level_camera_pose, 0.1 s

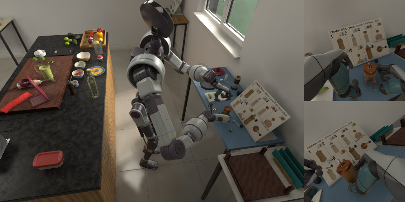R 610 1125 1021, 50 47 72, 82 1 -57, 29, tips 21 23 153, 22 89 154, 9 56 79. L 590 1049 1101, 8 94 -34, -99 4 -13, 27, tips 24 -25 133, 25 -91 135, 9 -54 93. Base. Camera 2036, 0 69 73, 100 0 0
R653781505550547572582501443029t500500500i500500500m500500500 L647762525508594466401504487027t500500500i500500500m500500500 B500500500

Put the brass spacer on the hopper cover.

R653781505550547572582501443014t502525495i504476494 L645770529504598478400503497023t500498500i500503499m500500499
